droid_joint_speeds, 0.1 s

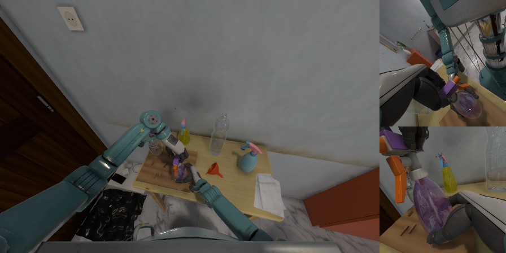R joints 4 3 -38 66 6 -2 67, 404 52 59, 18 83 -53, 98 -21 0, 72, tips 15 4 126, 23 92 127, 7 90 125. L joints 39 15 -39 85 -110 94 112, 404 58 225, 0 0 -100, 37 93 0, 18, tips 16 -30 124, 21 -65 125, 4 -62 125. Torso joints 485. Base. Head 0 46. Camera 104 0 744, 70 0 -72, 0 -100 0

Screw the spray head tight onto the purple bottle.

[-0.01, 0.00, 0.00, 0.01, 0.00, -0.01, 0.00, 0.40, 0.000, 0.000, 0.000, 0.000, 0.000, 0.000, 0.000, 0.000, 0.000, 0.75, -0.19, -0.89, -0.90, 0.65, 0.39, -1.48, 0.97, 0.000, 0.000, 0.000, 0.000, 0.000, 0.000, 0.000, 0.000, 0.000, -0.001, 0.000, 0.000, 0.00, 0.00, 0.00]
